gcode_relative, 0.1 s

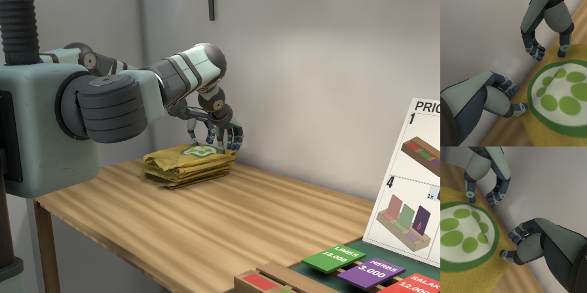R 685 28 73, 9 14 -99, 99 10 10, 28, tips 13 19 104, 18 60 105, 3 60 105, -10 60 102. L 715 136 74, 3 -15 -99, -86 50 -10, 29, tips 13 -19 105, 17 -60 105, 3 -60 105, -11 -60 102. Base. Camera -589 -969 465, 76 61 -23, 61 -79 -5

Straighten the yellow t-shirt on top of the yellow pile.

T1 G91 G1 X-1.4 Y-0.4 Z2.1 A0.3 B-0.7 C0.0 S28.1
T2 G91 G1 X-0.8 Y0.1 Z2.7 A0.0 B0.0 C0.0 S28.5
